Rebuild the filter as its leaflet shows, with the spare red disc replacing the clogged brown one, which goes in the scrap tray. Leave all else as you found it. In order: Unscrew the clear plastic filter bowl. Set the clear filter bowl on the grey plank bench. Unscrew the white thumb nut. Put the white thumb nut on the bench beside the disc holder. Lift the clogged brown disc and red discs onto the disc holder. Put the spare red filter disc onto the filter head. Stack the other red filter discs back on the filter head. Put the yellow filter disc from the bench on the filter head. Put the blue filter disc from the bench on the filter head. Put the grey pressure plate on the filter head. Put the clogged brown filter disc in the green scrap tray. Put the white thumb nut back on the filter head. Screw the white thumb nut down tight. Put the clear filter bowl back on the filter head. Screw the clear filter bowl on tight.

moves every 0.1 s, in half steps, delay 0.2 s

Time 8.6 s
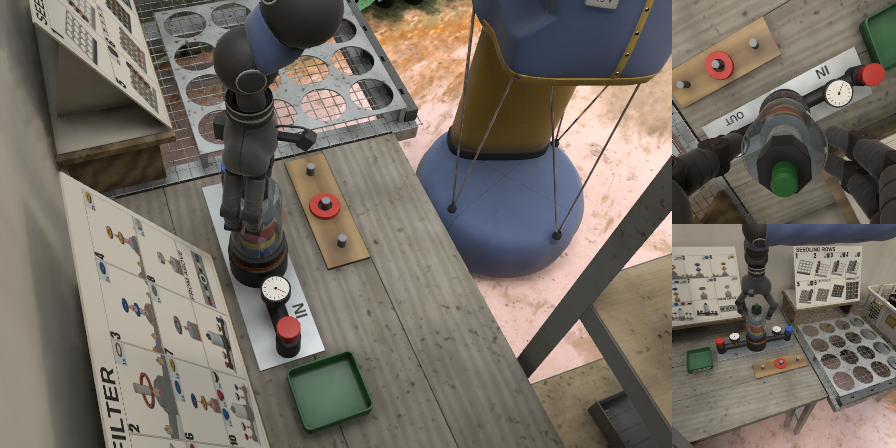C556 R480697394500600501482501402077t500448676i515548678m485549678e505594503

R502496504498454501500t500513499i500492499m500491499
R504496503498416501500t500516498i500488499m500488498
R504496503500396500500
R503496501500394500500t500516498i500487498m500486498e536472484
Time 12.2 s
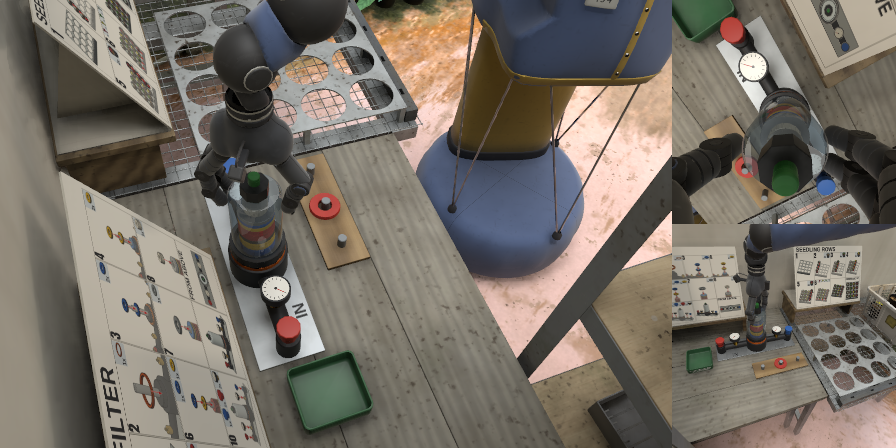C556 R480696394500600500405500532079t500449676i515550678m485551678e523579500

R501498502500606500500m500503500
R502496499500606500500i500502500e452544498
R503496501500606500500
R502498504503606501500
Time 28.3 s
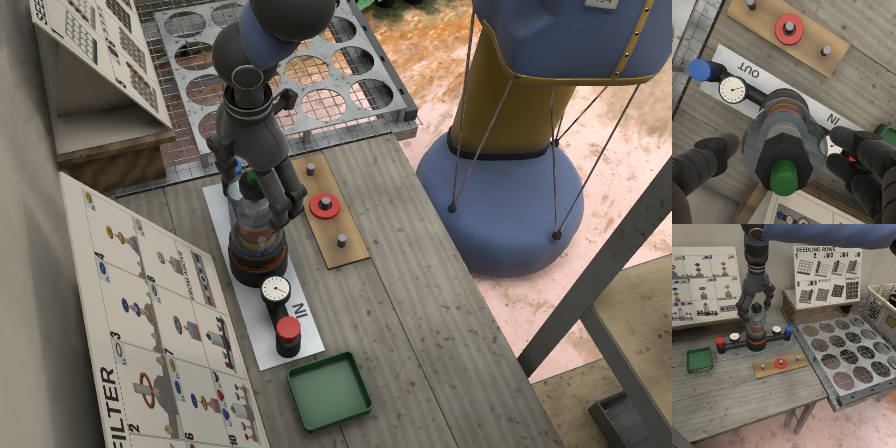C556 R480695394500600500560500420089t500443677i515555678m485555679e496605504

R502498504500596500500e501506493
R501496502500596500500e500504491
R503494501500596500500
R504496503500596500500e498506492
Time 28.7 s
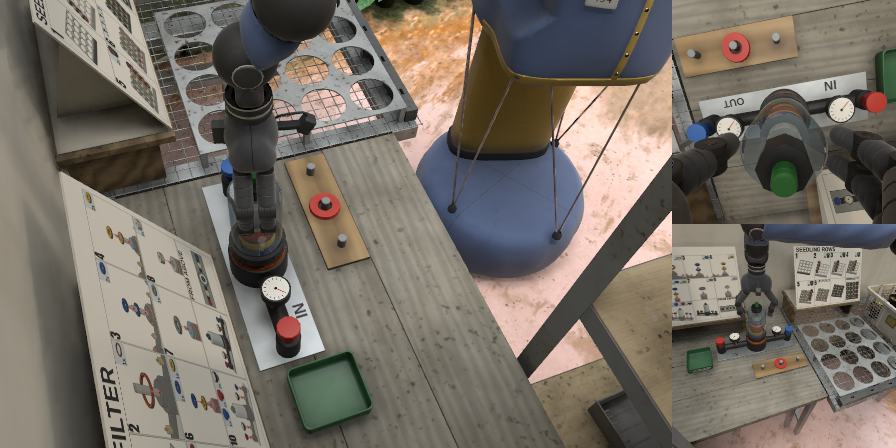C556 R480695394500600500494500400089t500443677i515555678m485555679e496605503

R502498504500594500500e503502492
R504494503501594502500e503502492
R504496503500572500500
R501498502500534500500
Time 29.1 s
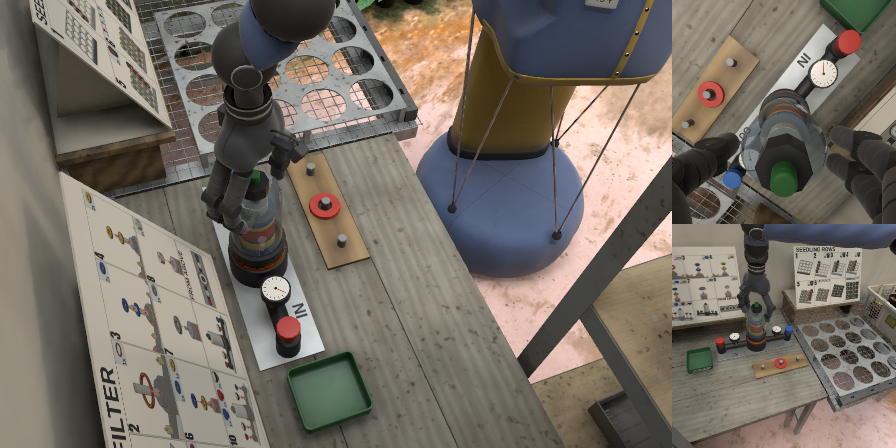C556 R480695394500600500431501428089t500443677i515555678m485555679e496605503

hold
hold
R504494503t500501500i500499500e504498495
R504494503498496501500t500509500i500491500m500491500e507492496
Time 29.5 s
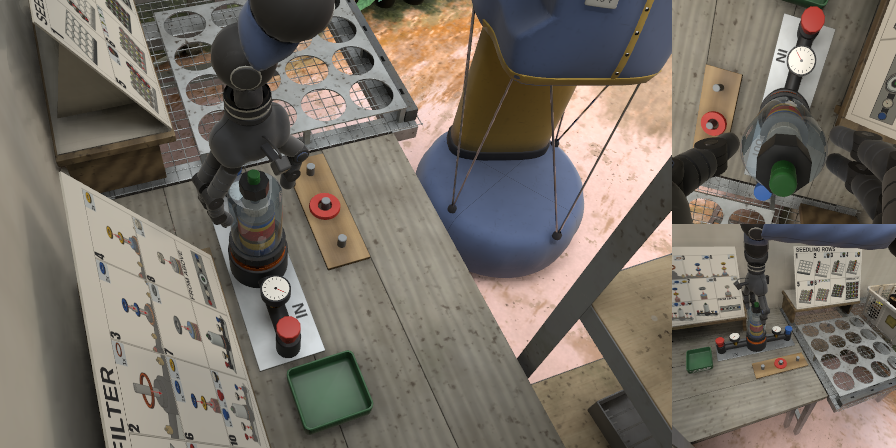C556 R480695394500600501416501446089t500443677i515555678m485555679e496606503

Rt500511500i500488500m500489500e509492495
R502496504500496500500t500501500i500499500m500499500
R502496504500488500500t500504499i500498499m500499499
R504496503500454500500t500511499i500493499m500494499
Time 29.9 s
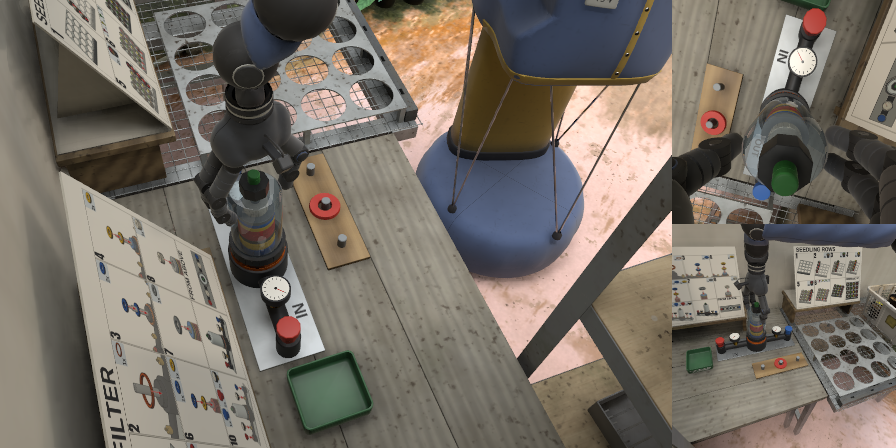C556 R480695394500600500417500445078t500449677i515549678m485549679e497604504

R504494503500420500500t500515498i500489499m500490499
R503494501500402500500
R503494501498398501500t500516498i500486499m500487499
R503492501497398499500
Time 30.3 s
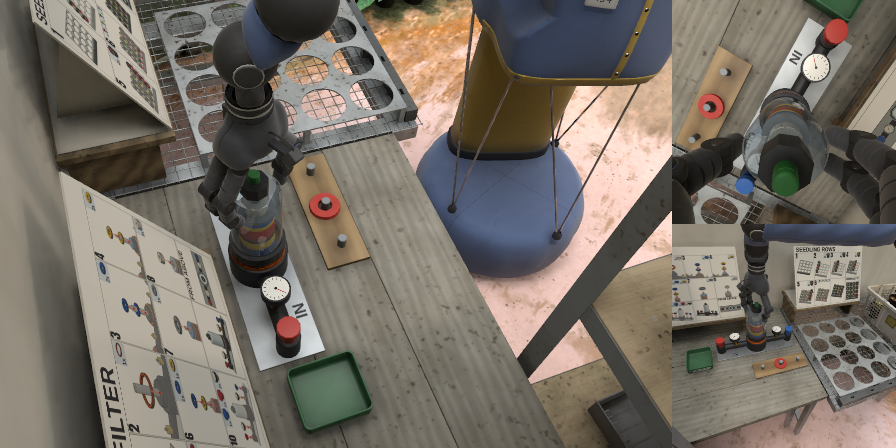C556 R480695395500600501445501416076t500451677i515549678m485549678e500600503

R503492501500398500500
R503492501500398500500
R504490500498396501500e531468491
R504490503497394499500
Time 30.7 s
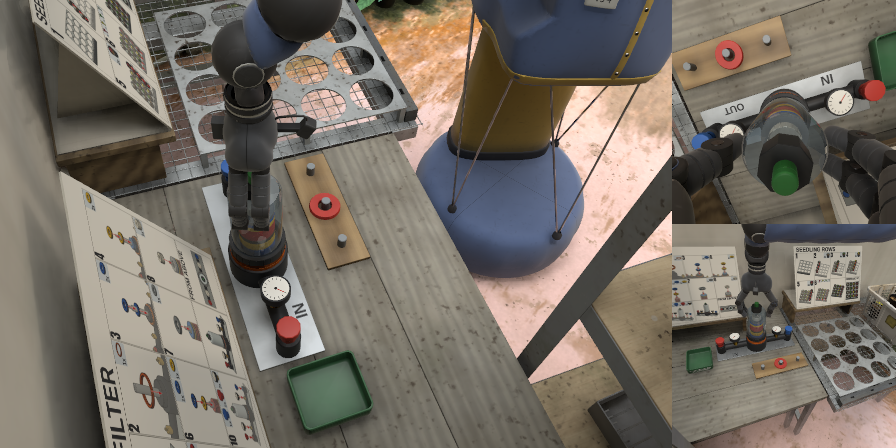C556 R480695395500600501517501401075t500450677i515548678m485548678e505595503

R504490503498392501500
R504490503500394500500
R505492502499394498500
R505492502497394499500
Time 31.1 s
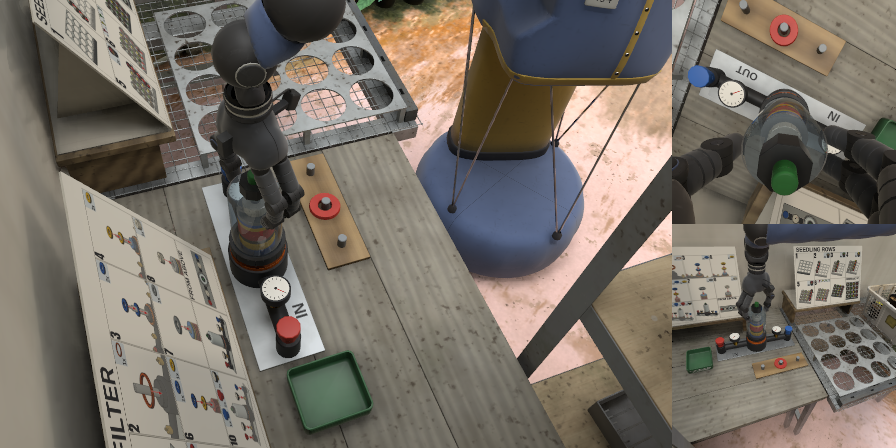C556 R480694395500600500582501442075t500450677i515548678m485548678e512587502

R504490503497394499500
R504492503497394499500
R505492502499394498500
R505490502500396500500
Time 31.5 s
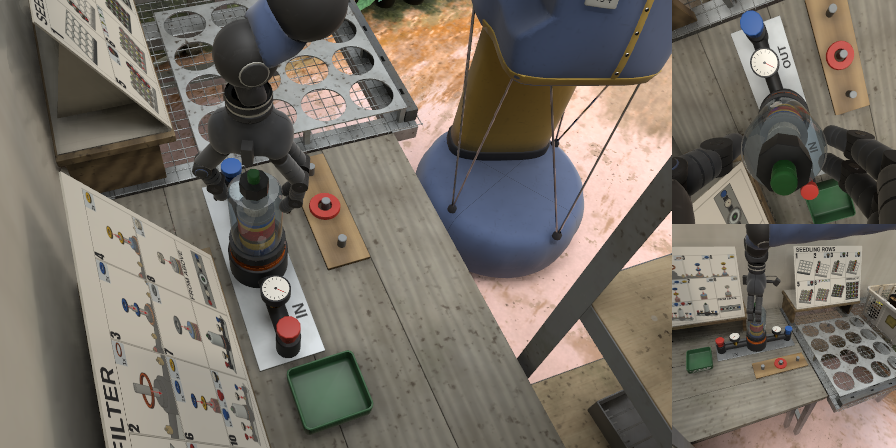C556 R480694394500600500599500516075t500450677i515548678m485547678e520581502

R505492502500400500500
R505492502499402498500e512496489
R504490503499402498500e495508494
R504492503499404498500e492510493
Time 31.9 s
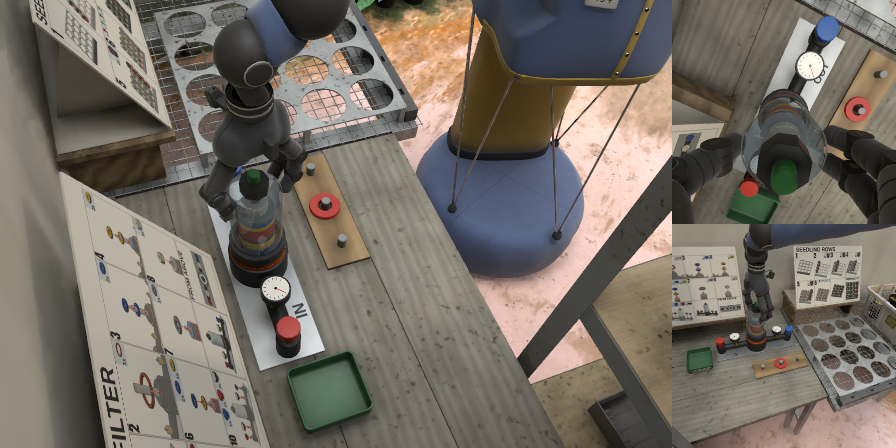C556 R480694394499600500561500579075t500449677i515548678m485547678e528576500

R505492502499404498500e496508488
R505492502500404500500e496508488
R505492502500404500500e496510488
R505490502500408500500e495510489
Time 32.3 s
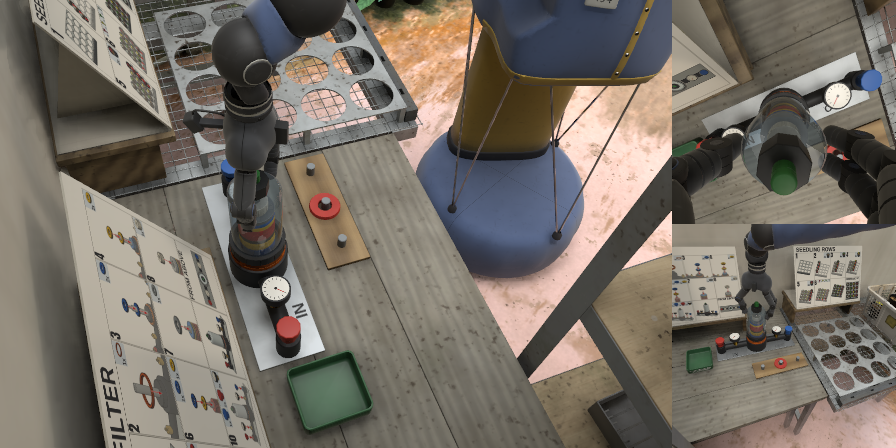C556 R480694394500600500494500600075t500450677i515548678m485547678e527576500

R502490504500440500500e491510491
R501488502500476500500e489512492
R501490502e491512491
hold
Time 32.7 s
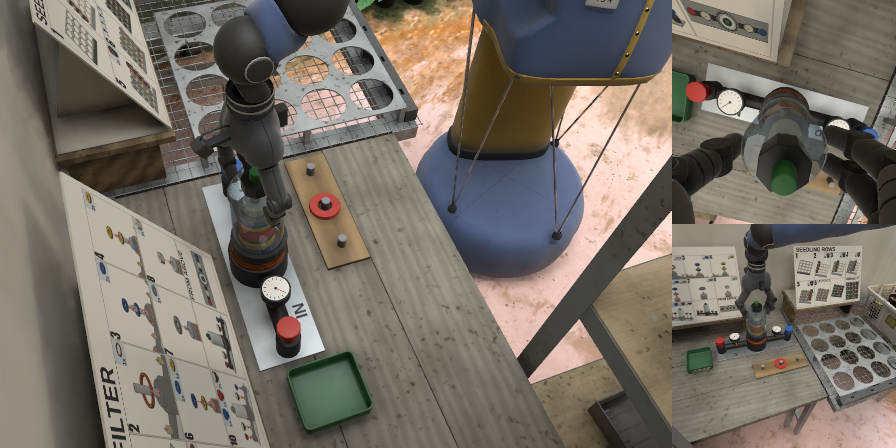C556 R480693395500600500444500583075t500450677i515548678m485547678e527576500

hold
R501478502500516500500e478516496
R501460502500532500500e465526502
R501436502500540500500e463528503
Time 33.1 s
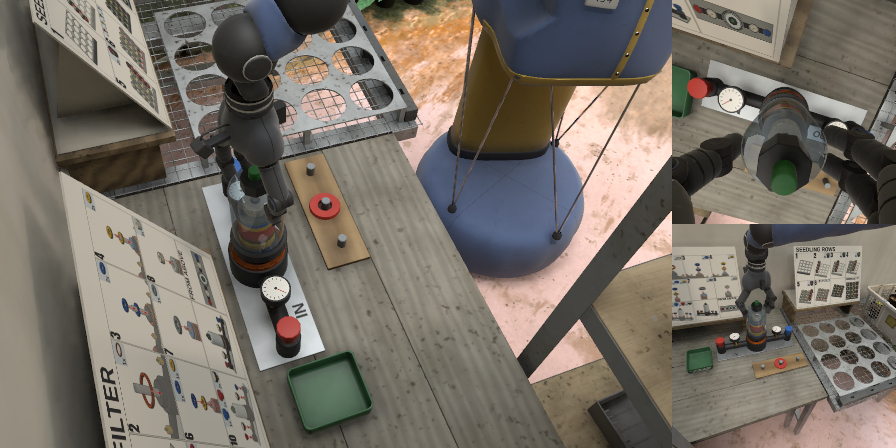C556 R480692394500600500444500583075t500450677i515548678m485547678e525577501

R504418503500540500500e477522494
R504406503502538499500e503506483
R504406503503538501500e527492473
R504412500503538501500e537486467
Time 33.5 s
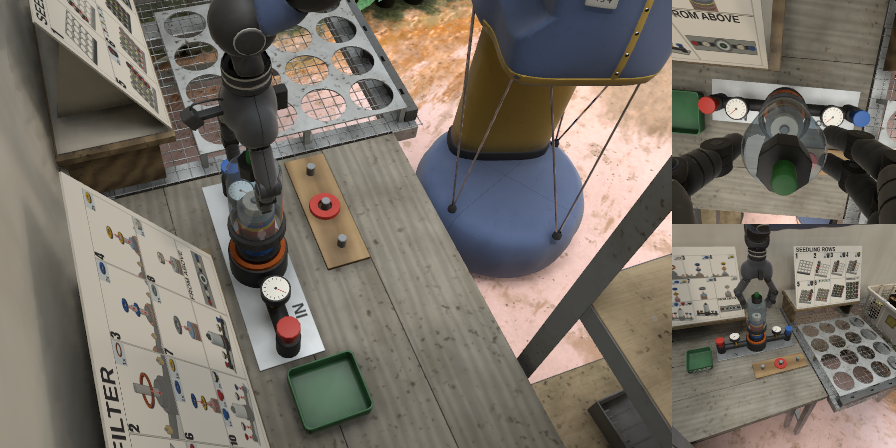C556 R480678394500600499470501595075t500450677i515548678m485547678e520580503

R506424499502538499500e535488468
R515448499502540499500e524496472
R530470493501540502500
R555484485501538502500
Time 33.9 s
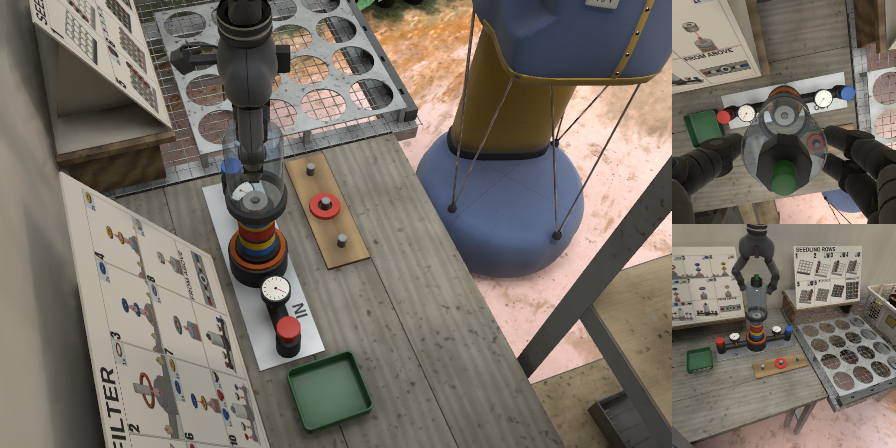C556 R481662394500600499498501600075t500450677i515548678m485547678e526576500

R578488478500538500500
R590492474502538499500e515502481
R591496476502536499500
R588498475500536500500
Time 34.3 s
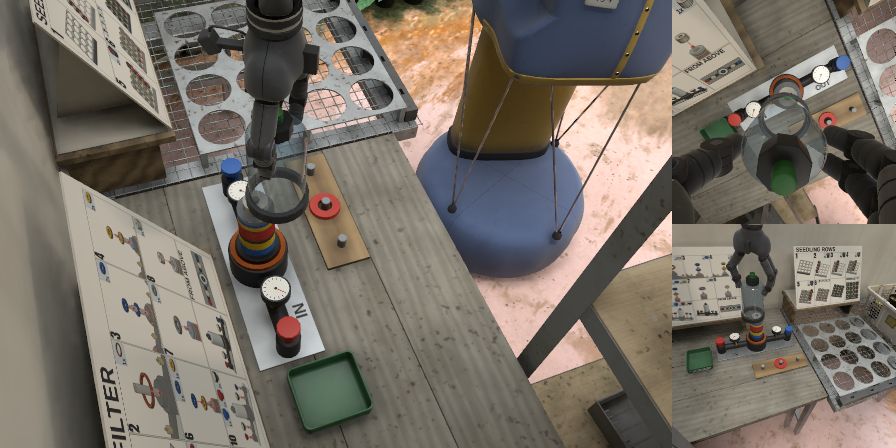C556 R493659390500600500526500596075t500450677i515548678m485547678e528576499

R587502476499538498500
R587504476499538498500
R587506476499538498500
R588510475500538500500e509508473
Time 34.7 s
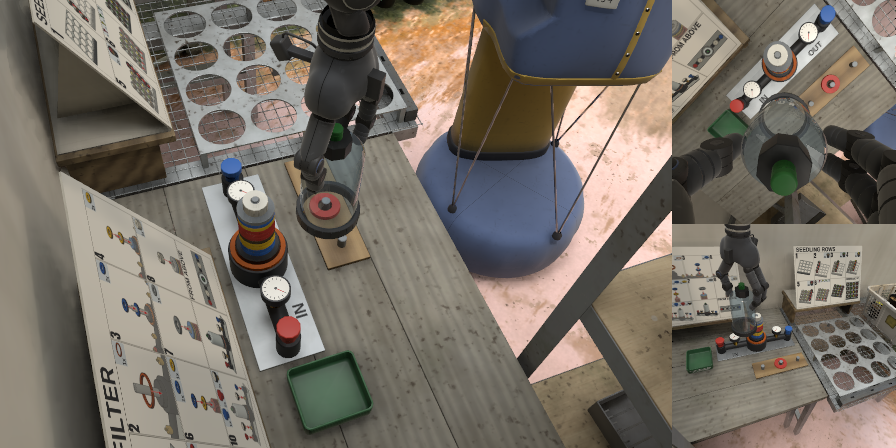C556 R511660385500600500552500585075t500450677i515548678m485547678e530576496

R587516478500538500500e508510471
R587520476499538498500e501518468
R583526478499538498500
R578534478499538498500
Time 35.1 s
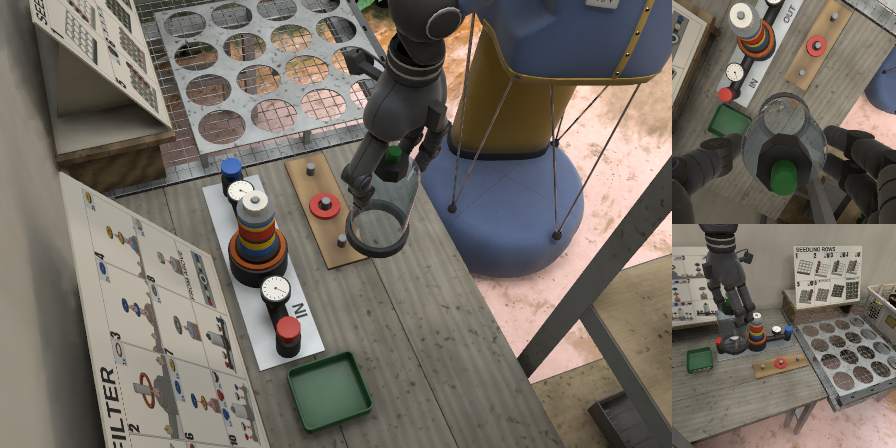C556 R530664379499600500574501568075t500450677i515548678m485547678e532578491

R575538480499538498500
R571548481499538498500
R565554482499538498500
R558562486499538498500
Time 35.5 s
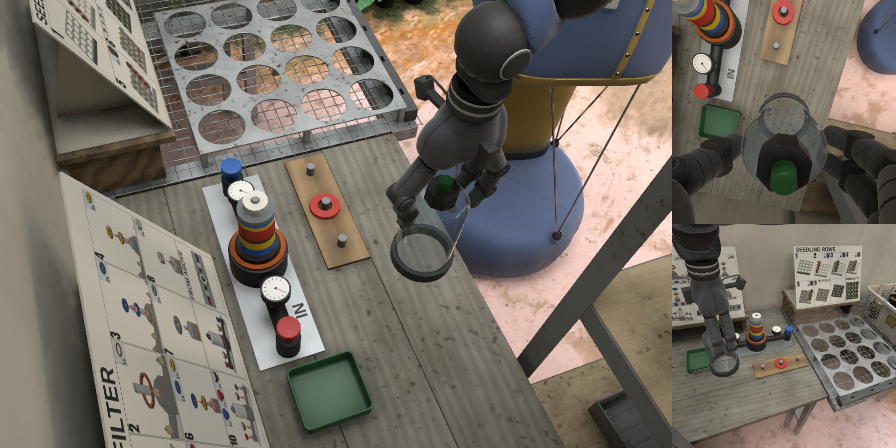C556 R546672374499600500590501544075t500450677i515548678m485547678e531582484

R550570488499538498500
R540576491499538498500
R530580493499538498500
R521582496499538498500
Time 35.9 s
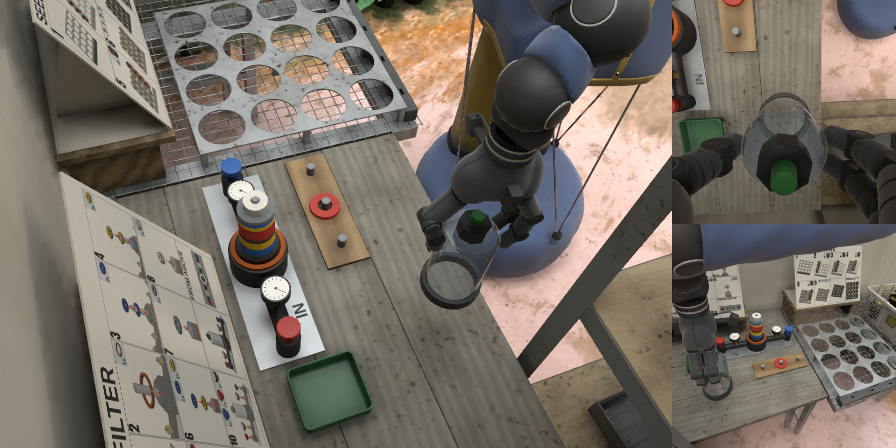C556 R557687370499600500599501517075t500450677i515548678m485547678e528590477

R515584499499536498500e465560471
R508572503499526498500e468552476
R504556503500516500500e476540483
R504532503
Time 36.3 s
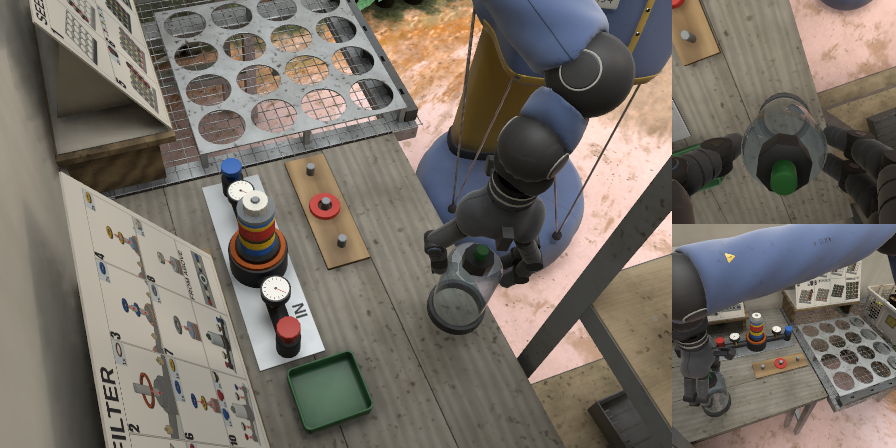C556 R561705369500600501600500490075t500450677i515548678m485547678e522600471

R504516503
R502504504
R501498502497500499500
hold
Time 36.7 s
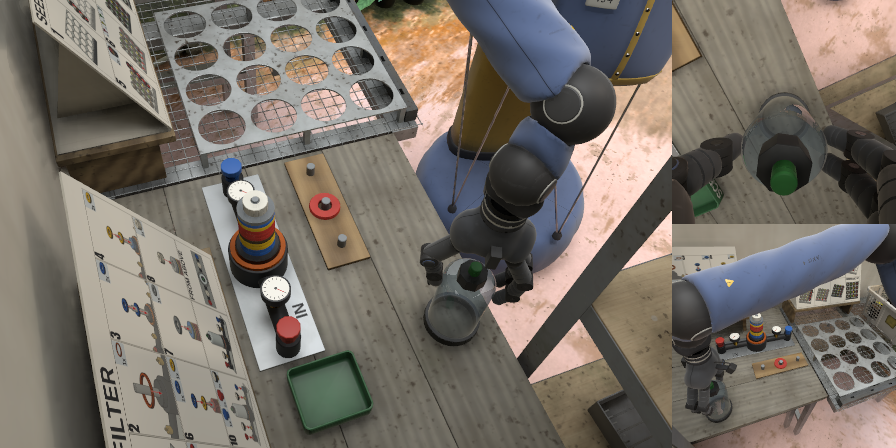C556 R562712369500600501599500486075t500450677i515548678m485547678e521603470

hold
hold
hold
R502498504500502500500t500509499i500494499m500495499
R502498504500504500500t500501500i500499500m500499500
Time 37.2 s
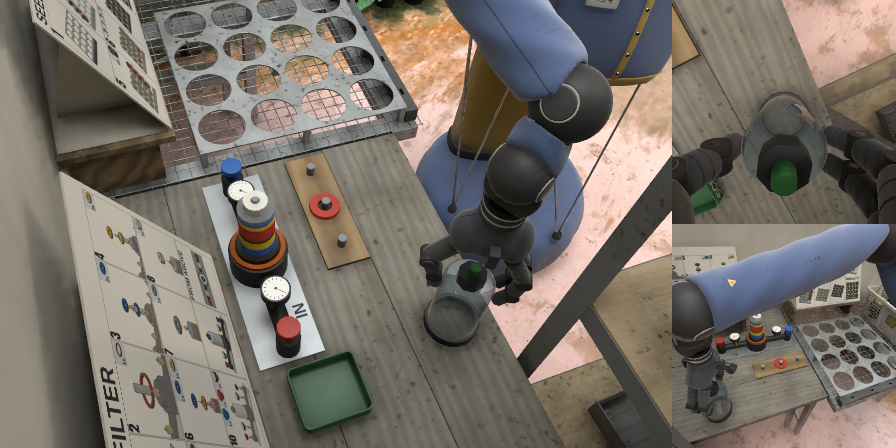C556 R562712369500600500599500486075t500450677i515548678m485547678e520603470

Rt500498500i500501500m500501500
R501494502500504500500t500497500i500502500m500502500
R501482502500516500500t500496500i500503500m500504500
R501464502500530500500t500492500i500508500m500509500
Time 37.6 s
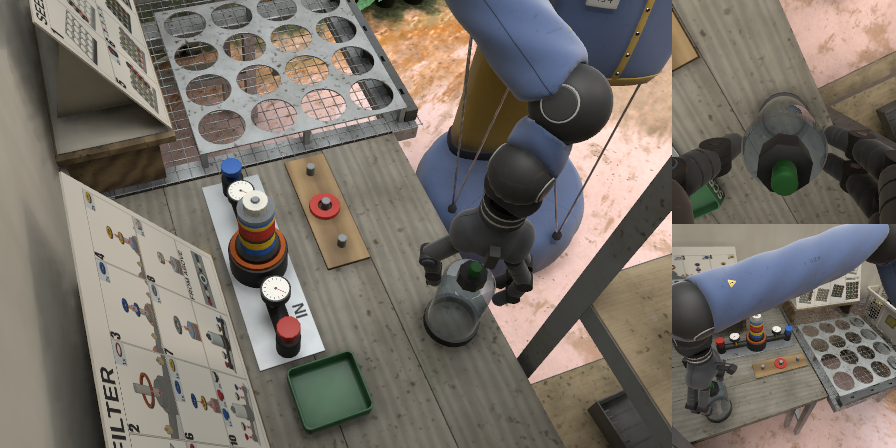C556 R561712369500600500599500483080t500447677i515550678m485549678e520603470

R502436504500536500500t500494500m500507500
R504416503500538500500t500497500
R501422502500538500500e524468508
R494444505501536502500e525468510
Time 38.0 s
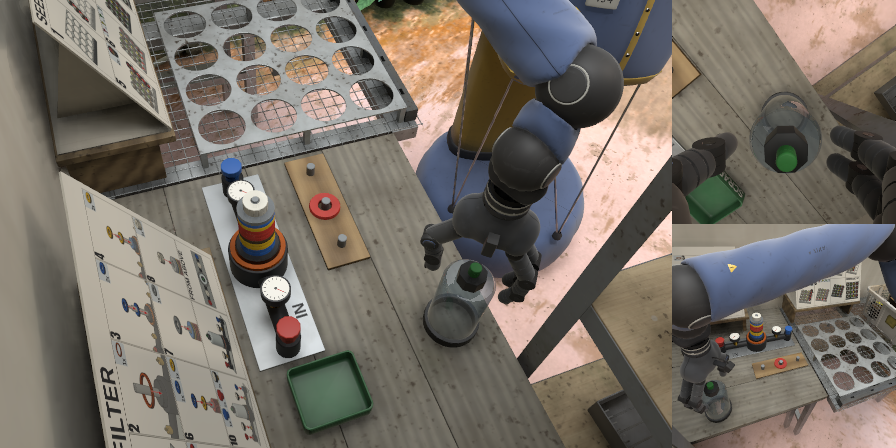C556 R561701369500600500591500460093t500441677i515557678m485557678e522600473

R468464512501536502500e504482516
R440476519500536500500e490486528
R414484529500536500500e477488539
R401488535500536500500e469496541
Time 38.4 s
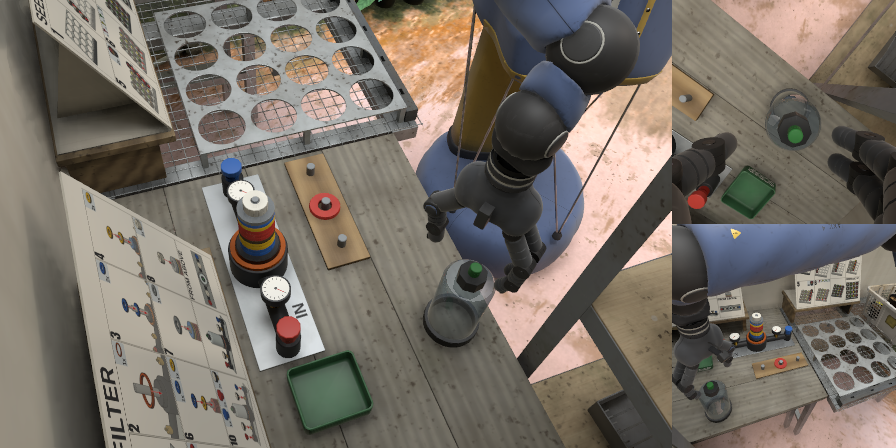C556 R554693371500600500577500436094t500441677i515558678m485557678e523594478

R398490537501538502500e473494543
R398492537501538502500e474498538
R398494537501536502500e478496536
R397498535501536502500e480496535
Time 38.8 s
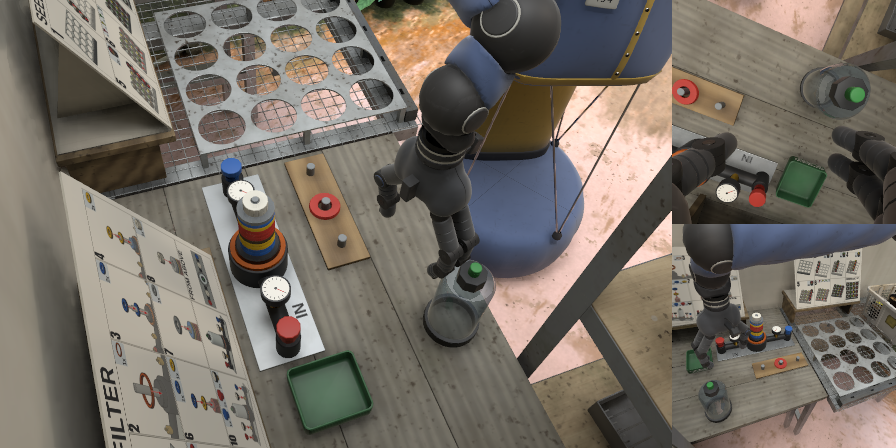C556 R533691378500600500557500418094t500441677i515558678m485557678e516592488

R397496535501536502500e477504530
R397496535501536502500e480504526
R395500536501538502500e486500525
R397500535499538503500e481506521
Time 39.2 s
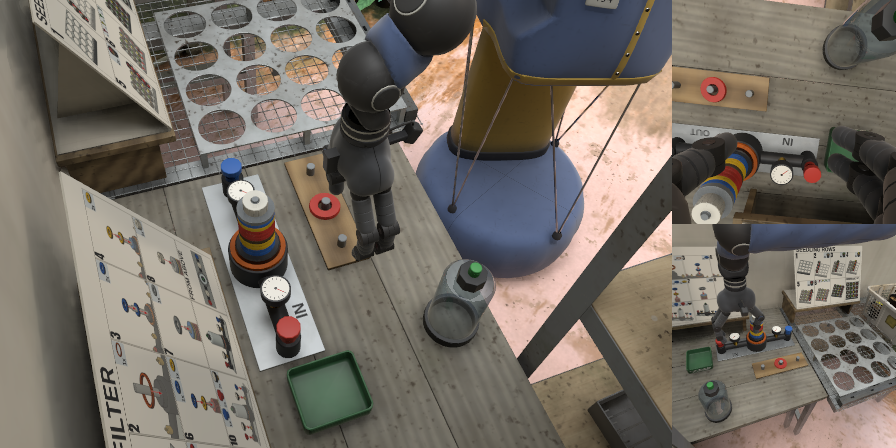C556 R510691385501600500533500406094t500441677i515558678m485557678e511592497

R399502536499536503500e484508517
R403506534501536502500e489506510
R422512527501538502500e486514503
R445516519501534502500
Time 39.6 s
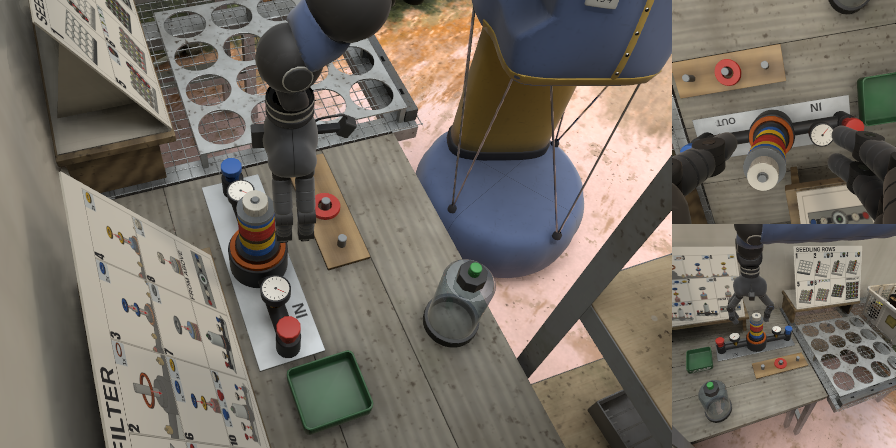C556 R488692392501600500506500400094t500441677i515558678m485557678e508592502

R472522512501522502500
R494520505
R504512503
hold
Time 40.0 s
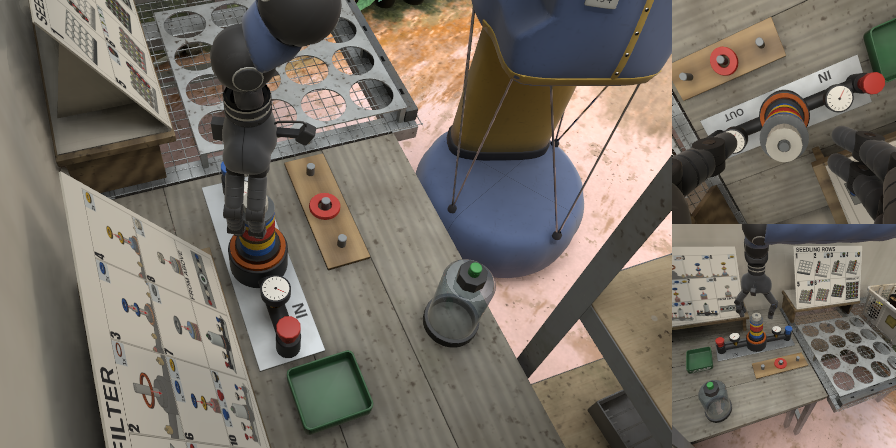C556 R480697394501600500489501401094t500441677i515558678m485557678e504596503

hold
R501498502498498501500t500505500i500496500m500496500
R501498502498496501500t500513500i500488500m500489500
R501498502500494500500m500489500
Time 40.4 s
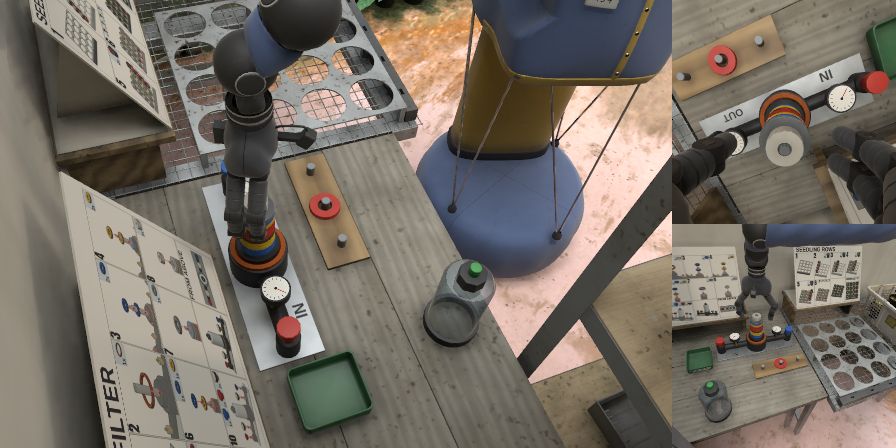C556 R480698394500600500489500401092t500442677i515557678m485557678e503596504

R503496501500494500500t500511500i500488500m500488500
R503496501500494500500t500511500i500488500m500488500
R502496504500494500500t500512500i500488500m500488500
Rt500512500i500488500m500488500
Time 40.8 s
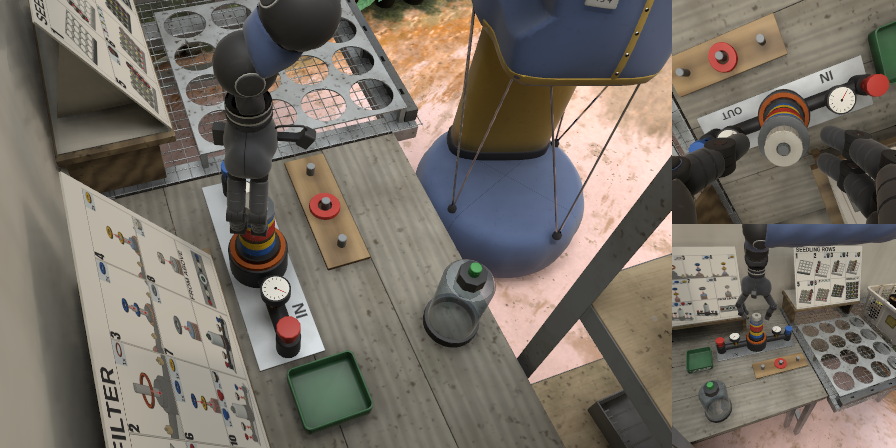C556 R480698394500600500494500400062t500457677i515542678m485542678e504596504

R502496504500496500500t500513500i500487500m500487500
R504496503500494500500t500513500i500487500m500487500
R504496503500494500500t500503499i500497499m500497499
R503496501500494500500t500506497i500497498m500497498
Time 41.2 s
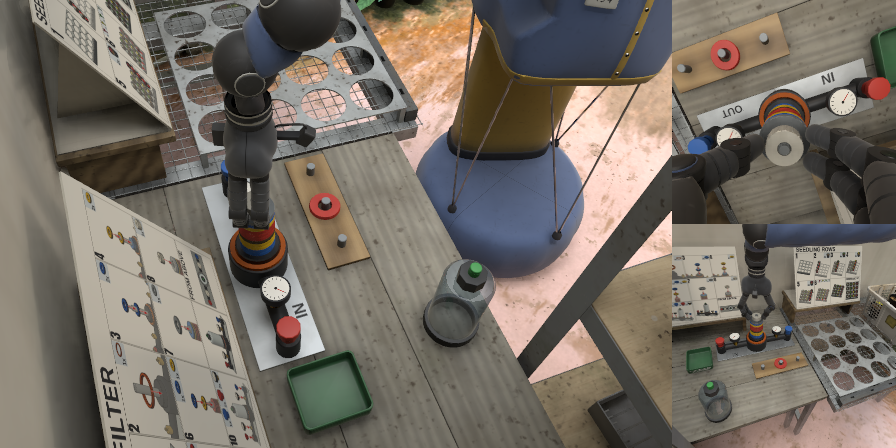C556 R480698395500600500497500400032t500472677i515527679m485527679e504595503

R503496501498488501500t500511495i500495497m500494497
R501496502498454501500t500514495i500492497m500492497
R501494502500418500500
R503494501500398500500t500514496i500492498m500492498
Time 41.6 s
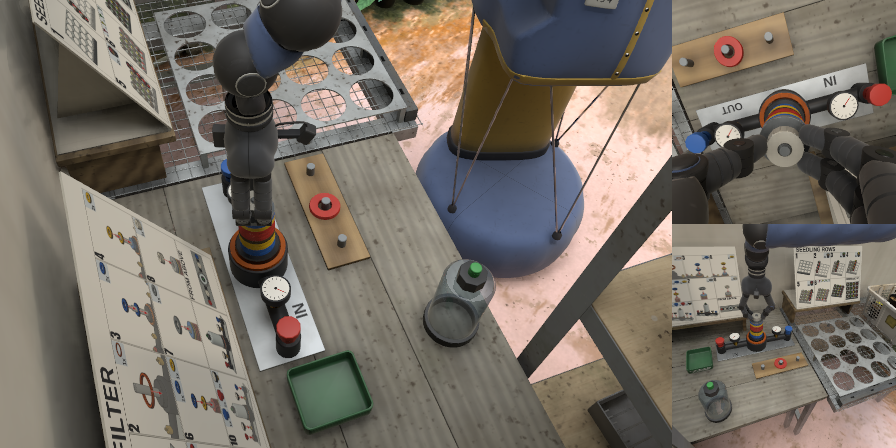C556 R480698395500600500513500401027t500474676i515524676m485524677e505594504

R504494500498394501500
R503494501498392501500
R503494501498392501500e541470483
R504494500500394500500
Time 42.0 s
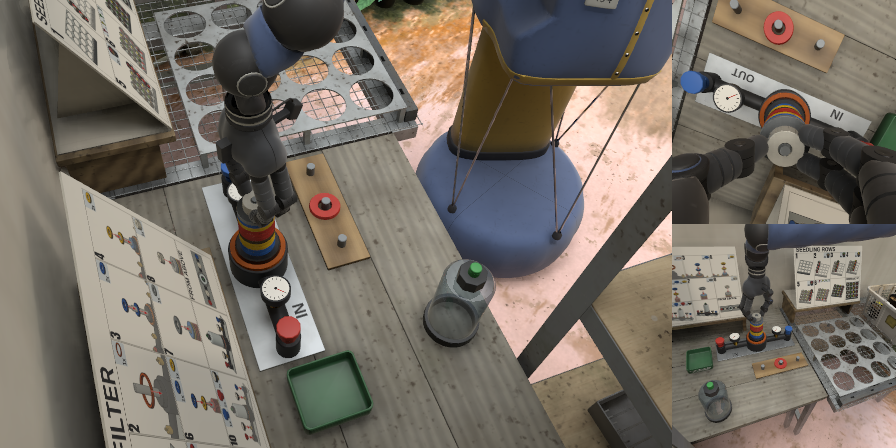C556 R480698395500600500577500437027t500474676i515523677m485523677e512588502

R505494502500394500500
R505496502497394499500
R505496502497394499500
R504494503500398500500
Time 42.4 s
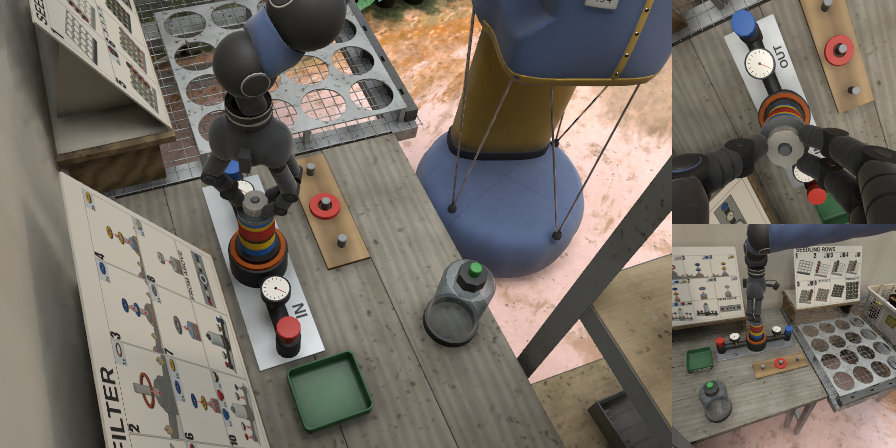C556 R479698394500600500600500509027t500474676i515523677m485523677e521581500

R505494502500402500500e524490481
R505496502499404498500e503500492
R505496504497404499500e494506496
R505496504497404499500e493508495
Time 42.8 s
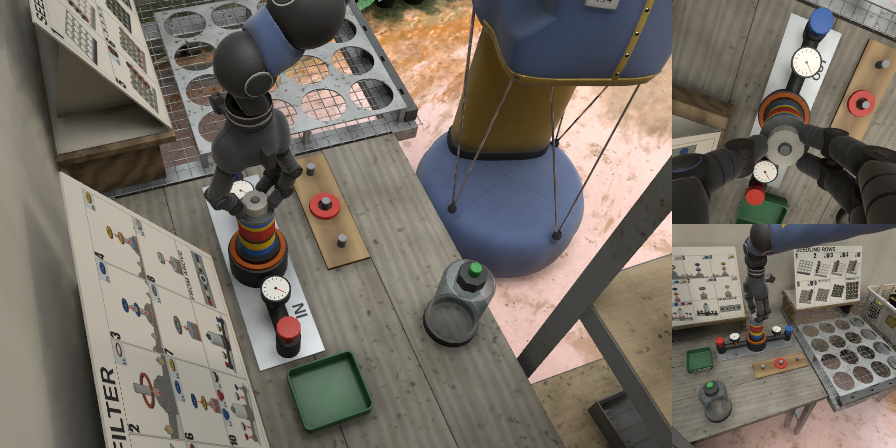C556 R479698394500600500568500573027t500474676i515523677m485523677e527577498

R505494504500404500500e494508492
R505496504500404500500e493508490
R505496504500404500500e495508491
R505494504500404500500e495510491
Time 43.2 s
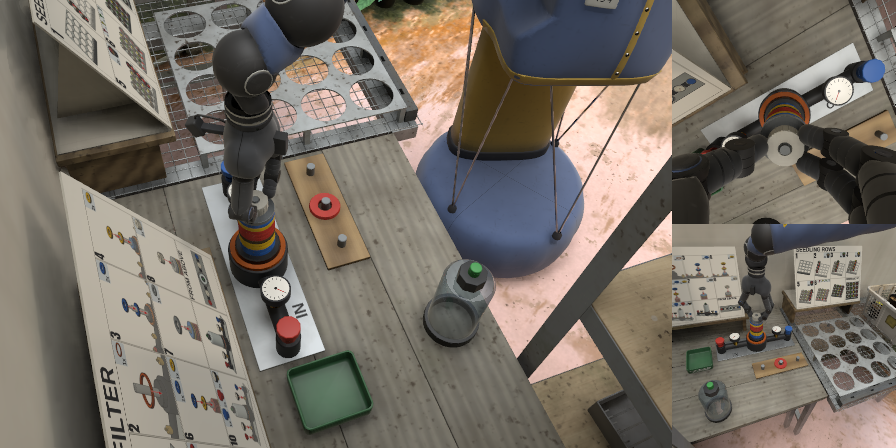C556 R480698394500600500505500600027t500474676i515523677m485523677e527577499

R505496504500404500500e493510490
R503496505500404500500e493508490
R503496505500404500500e495508489
R502496504500404500500e495510489
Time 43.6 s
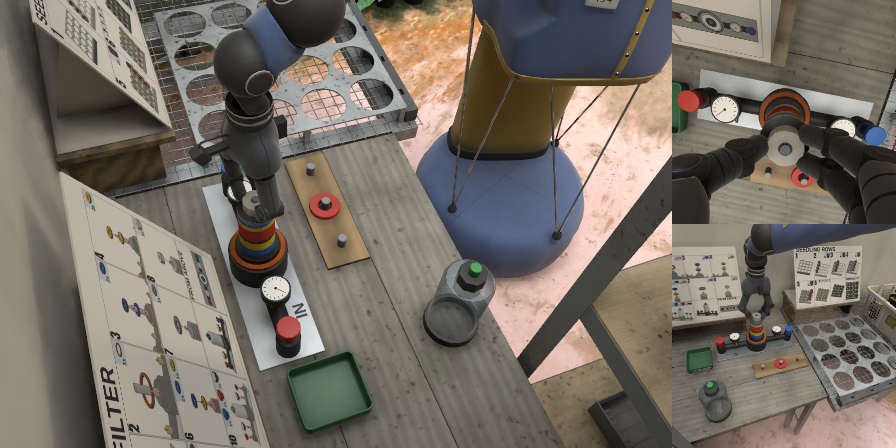C556 R480698394500600500439500579027t500474676i515523677m485523677e527577499

R502496504499404498500e495510489
R502496504500406500500e495510491
R502496504500430500500
R500496504500466500500e495508489
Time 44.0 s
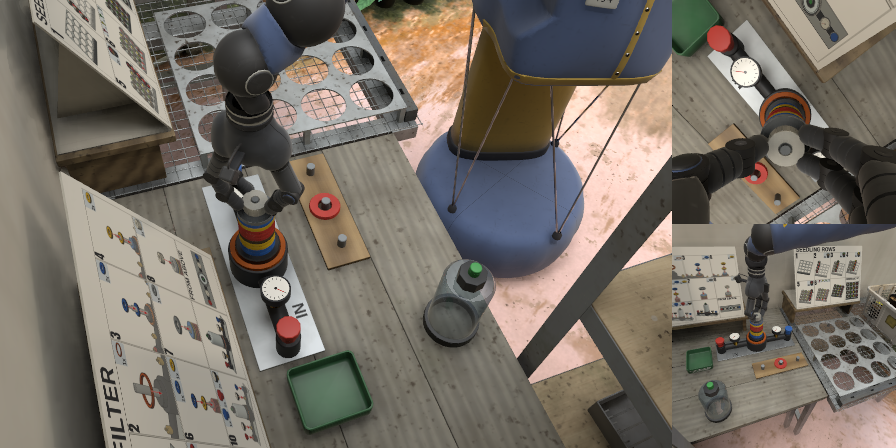C556 R480698394500600500402500521027t500474676i515523677m485524677e527577499

hold
hold
Rt500513496m500493498
R501496502500504500500t500506498i500496499m500497499
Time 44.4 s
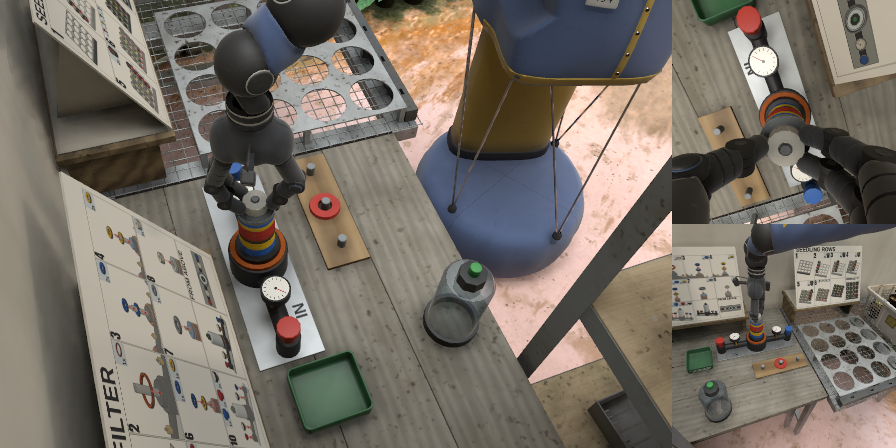C556 R480698394500600500400500505027t500474676i515523677m485524677e527577499

R501496502500508500500t500499500i500501500m500501500e482516496
R502496504500516500500t500498500i500502500m500502500e479518498
R502496504500528500500t500498500i500503500m500503500
R501496502500560500500t500497500i500504500m500504500
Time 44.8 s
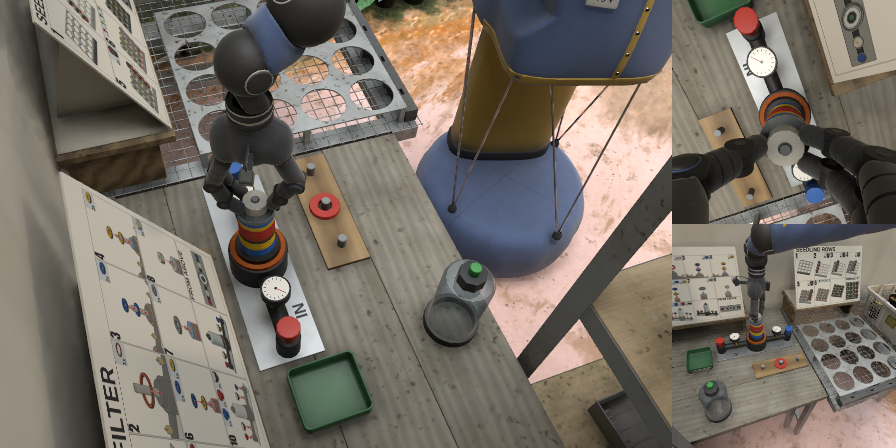C556 R480698394500600500401500511030t500472676i515525677m485525677e525578499

R501496502500590500500t500493500i500507501m500507501
R501498502500606500500t500493500
R504498503501610502500t500496500i500505501m500505501e453542500
R504496503503612501500
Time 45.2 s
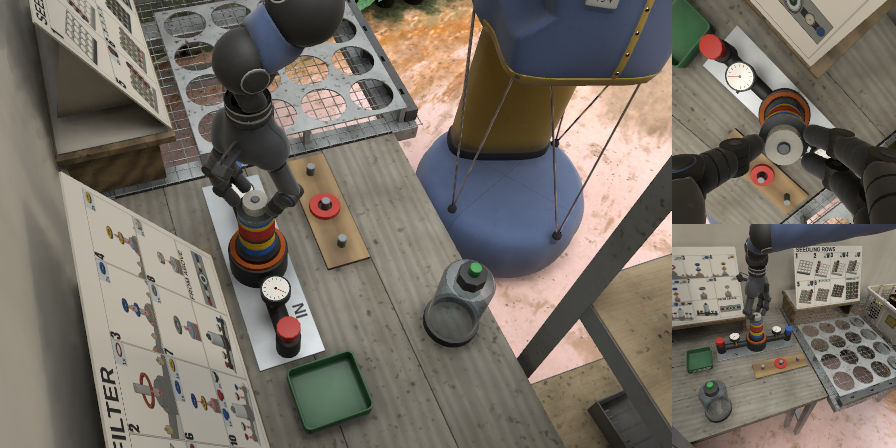C556 R480698395500600499423501564043t500465677i515531678m485531678e518582502

R503494501502610499500
R503496501500608500500i500501500
R502498504501606502500
R502496504501604502500
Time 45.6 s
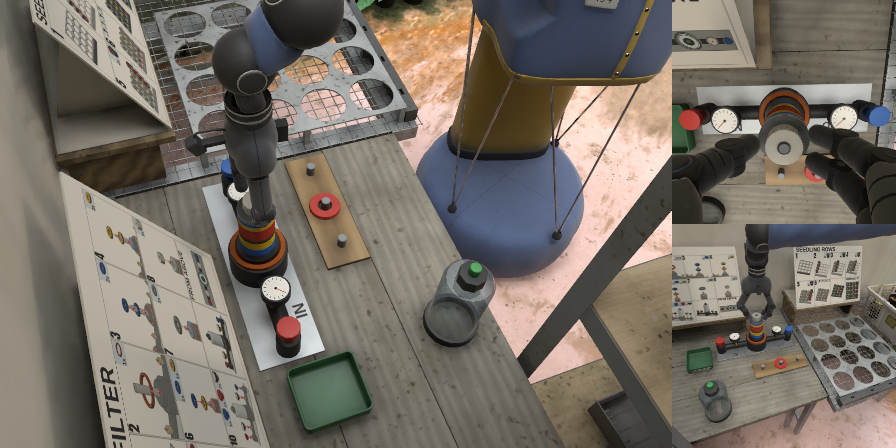C556 R480698394500600499493501600047t500464677i515533678m485533678e509590504

R503496501500606500500
R503498501502606499500
R501498502502604499500
R503498501500602500500
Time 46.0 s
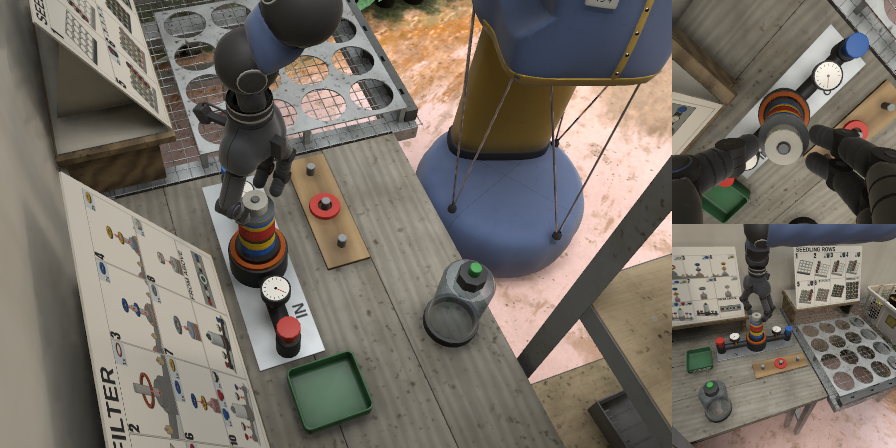C556 R480698394500600500565500576047t500464677i515534678m485534678e503597504

R504496503500602500500
R502494504500602500500e477536490
R501496502503600501500
R501498502502598499500
